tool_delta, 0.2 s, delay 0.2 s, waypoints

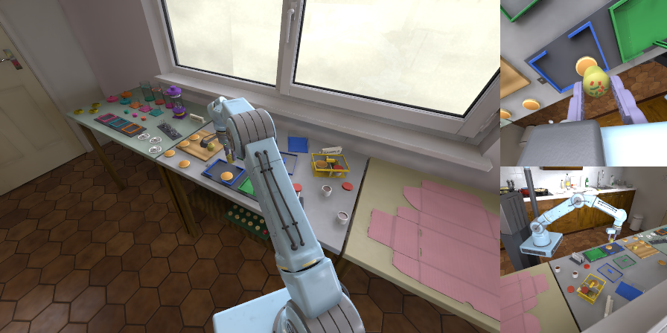R -94 538 679, 7 100 -6, 67 -9 -73, 36. Base. Head -18 42. Camera 1461, 0 67 74, 100 0 0

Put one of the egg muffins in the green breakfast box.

R526589507499505451499 B501500500 E498500
